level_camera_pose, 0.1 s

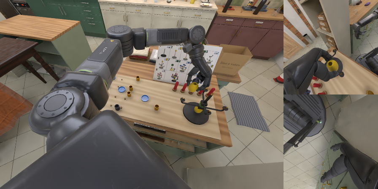R 246 729 -245, -47 48 -74, 42 86 30, 96, tips 15 -12 123, 24 105 124, 6 106 125, -10 40 66, -21 39 60. L 259 392 346, -16 96 -21, -79 0 62, 34, tips 15 -22 124, 23 -71 126, 6 -71 125, -10 -43 56, -22 -42 51. Base. Head 44 53. Camera 1464, 0 80 60, 100 0 0
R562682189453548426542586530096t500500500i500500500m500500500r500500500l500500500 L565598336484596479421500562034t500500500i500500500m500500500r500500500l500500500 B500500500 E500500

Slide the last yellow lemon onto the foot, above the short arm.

Ri499500500l499500501 L579594336487597478415500552019t502482496i500510498m500507498l501500500
